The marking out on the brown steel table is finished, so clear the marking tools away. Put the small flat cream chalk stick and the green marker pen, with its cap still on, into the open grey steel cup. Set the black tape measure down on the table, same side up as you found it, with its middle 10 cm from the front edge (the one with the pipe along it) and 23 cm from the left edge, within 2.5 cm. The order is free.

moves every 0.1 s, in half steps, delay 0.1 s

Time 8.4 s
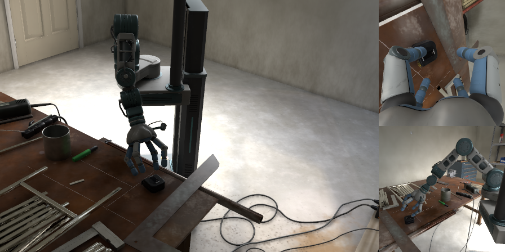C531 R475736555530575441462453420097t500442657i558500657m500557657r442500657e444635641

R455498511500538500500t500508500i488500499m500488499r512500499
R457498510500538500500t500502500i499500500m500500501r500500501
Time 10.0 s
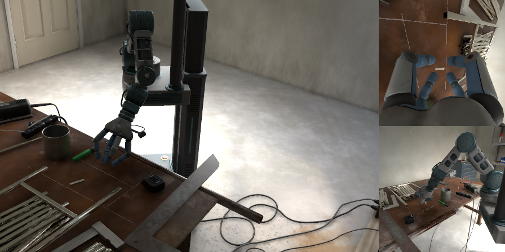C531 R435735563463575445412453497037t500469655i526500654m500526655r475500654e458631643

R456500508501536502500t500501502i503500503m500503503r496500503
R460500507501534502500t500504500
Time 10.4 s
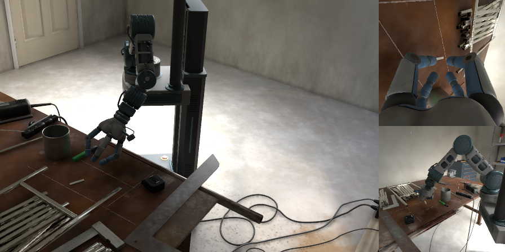C531 R425735565450575457414453519038t500471657i528500657m500528657r472500657e460634639

R480498503498516501500t500503499i495500498m500495498r505500498
Rt500507498i490500496m500489496r509500496
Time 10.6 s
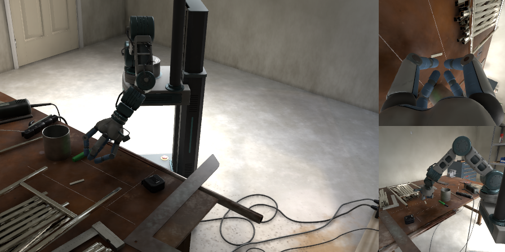C531 R422735565446575461416453526017t500479654i516500652m500516652r485500652e460635638

R496500501500502500500t500494504i511500506m500512506r487500506
Rt500495503i510500505r489500505
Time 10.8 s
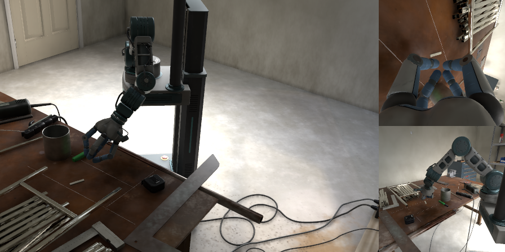C531 R422734565445574461416453528015t500480654i515500652m500514652r485500652e460635637

hold
hold
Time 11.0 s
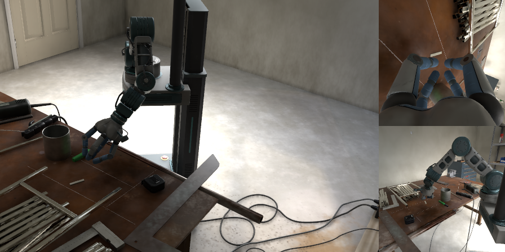C531 R422735565446575462416453528029t500475657i523500656m500523657r477500657e460635637

R492510496m500502500
R483522489
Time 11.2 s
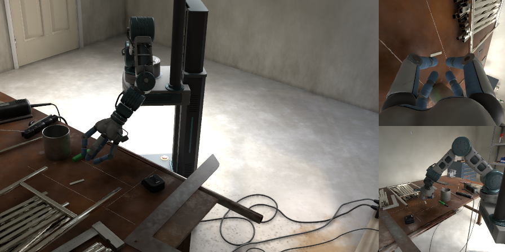C531 R422735565446575462416453528033t500474658i526500657m500526658r474500657e460635637

R473534485501498502500
R468542482
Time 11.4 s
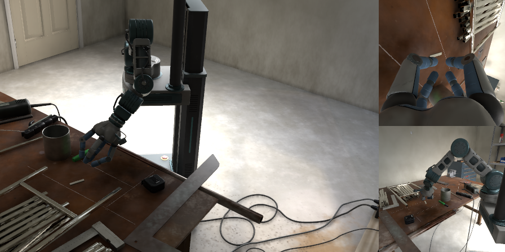C531 R419738564445575462416453528033t500474658i526500657m500526657r474500657e459637636

R470542483
R475536486500498500500
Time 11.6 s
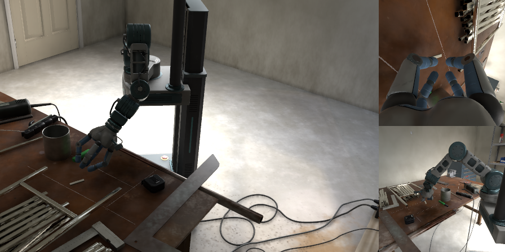C531 R416742562445574462416452527033t500474658i526500657m500526657r474500657e457641633

R484532491
R489528493498498501500
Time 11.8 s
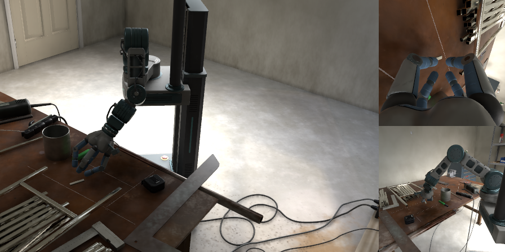C531 R413746560445574461416452526033t500474658i526500657m500526657r474500657e455644631

R494526496
R497522499
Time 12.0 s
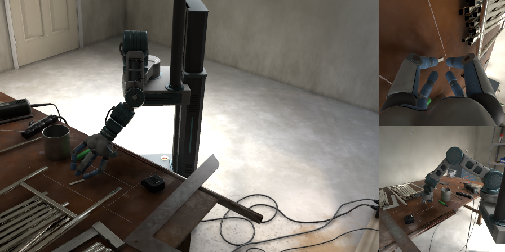C531 R412749560445574461416452526033t500474658i526500657m500526657r474500657e454647629

R497514499
hold
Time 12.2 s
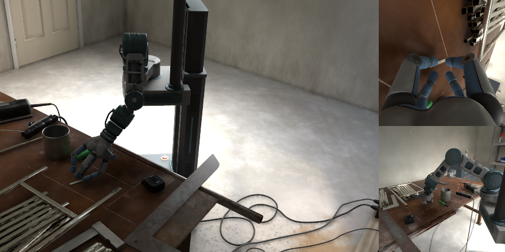C531 R412751560445574461416452526033t500474658i526500657m500526657r474500657e454649628

hold
hold
hold
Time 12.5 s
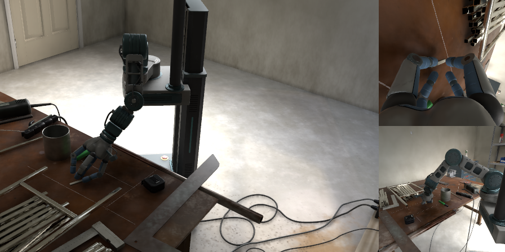C531 R412752559445574460416452526033t500474658i526500657m500526657r474500657e454649628

R501500502
R501504502501500497500
R503506501
R500508500
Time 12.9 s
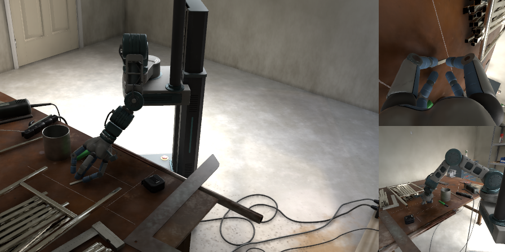C531 R412752560446574461416452526033t500474658i526500657m500526657r474500657e454649628

R500508500
R500508500
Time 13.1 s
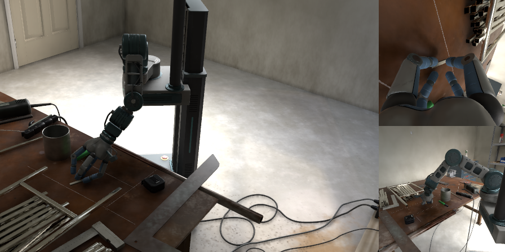C531 R412753560446575461416453526033t500474658i526500657m500526657r474500657e454650628

R501510502
R500500500t500499500
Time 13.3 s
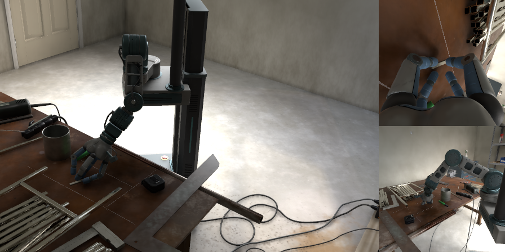C531 R412753559446575461416453526033t500475657i526500657m500526657r474500657e454650627

Rr498500501
R498498501t500498501
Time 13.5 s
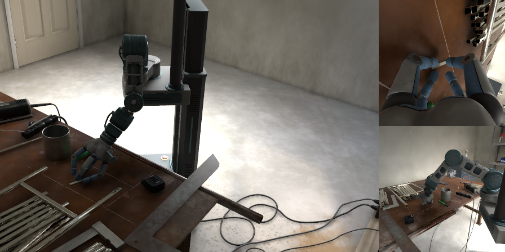C531 R413753559446575461416453526032t500475657i526500657m500526657r475500657e454650628

hold
Rt500499500
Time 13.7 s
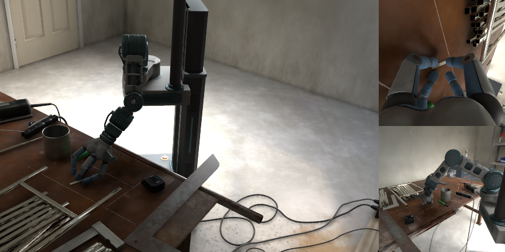C531 R412753559446575461416453526033t500474658i526500657m500526657r474500658e454650628

hold
R501502502t500505500i495500500m500495500r505500500
R501504502
R500508500t500512500i488500500m500488500r512500500
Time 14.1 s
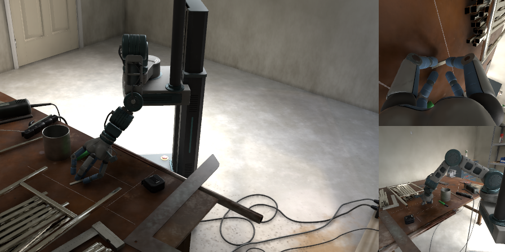C531 R412753560446575461416453526032t500475657i525500657m500526657r475500658e454650628

R499508498t500502499i496500499m500497499r504500499
R500506500t500506497i490500496m500491496r509500496
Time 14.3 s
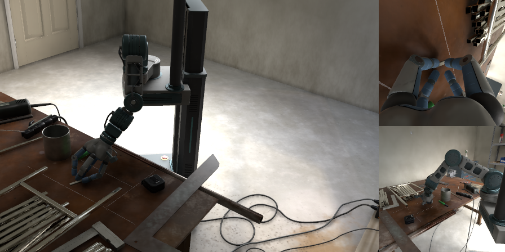C531 R412754560446575461416453526021t500480658i520500658m500521657r480500657e454650627

R500504500t500507496i488500494m500488494r512500494
Rt500508497i488500495m500488495r512500495
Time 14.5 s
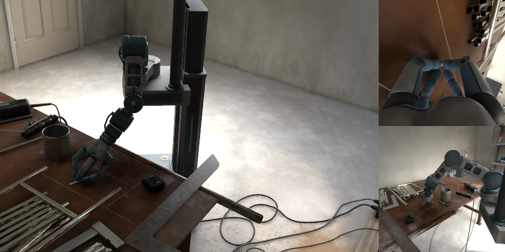C531 R412755560446575461416453526015t500483656i516500656m500517656r484500656e454651627

Rt500506498i491500496m500491496r510500496
Rt500508497i491500496m500491496r512500494
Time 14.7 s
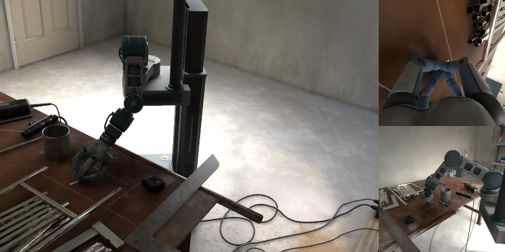C531 R412755560446575461416453526006t500486655i510500654m500511654r487500655e454651627

Rt500509496i489500494m500489494r514500492
Rt500511495i488500493m500487493r516500491
R498500501t500512494i486500491m500485491r518500489
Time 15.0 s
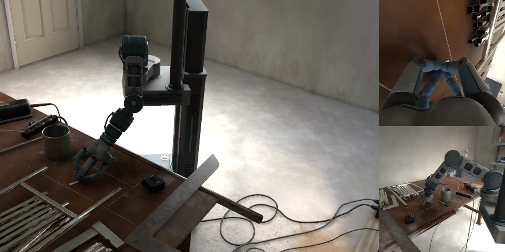C531 R412755560446575461416453526005t500486656i509500654m500511654r487500655e454651627

R497486503
R496466506
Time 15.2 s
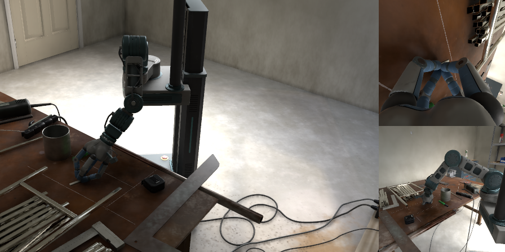C531 R412754560446575461416453526005t500486656i509500654m500510654r487500655e454651627

R490440512t500507496i493500496m500492496r512500494
R483422523t500504498i498500499m500498499r506500497
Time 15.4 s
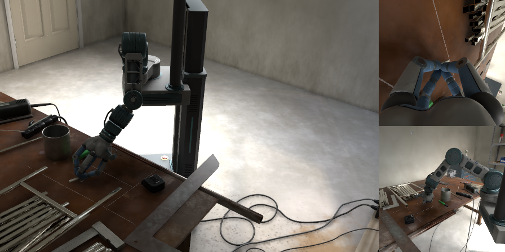C531 R412750560446575461416453526005t500486656i509500654m500510654r487500655e453648628

R472416538506498493500i497500498m500496498r507500496
R461418549512494487500t500506497i494500497m500494497r510500495
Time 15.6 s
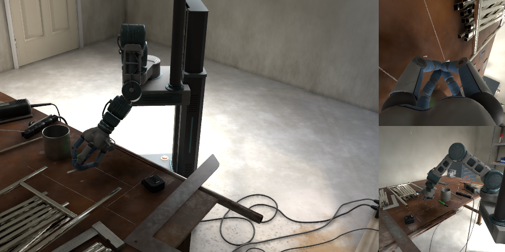C531 R410741563447575461415453525006t500486656i510500654m500511654r487500656e452641633

R452424559515494484500t500508496i491500495m500491495r512500493
R447432565514494482500t500509496i489500494m500489494r514500492
